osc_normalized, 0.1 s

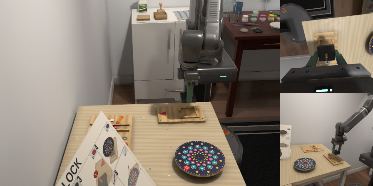R 468 -179 98, 0 0 -100, 100 -1 0, 55. Camera 1432 -363 686, -86 -1 -51, 1 100 -3

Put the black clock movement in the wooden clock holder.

[-0.003, 0.001, -0.001, 0.000, 0.000, 0.000, 0.18]
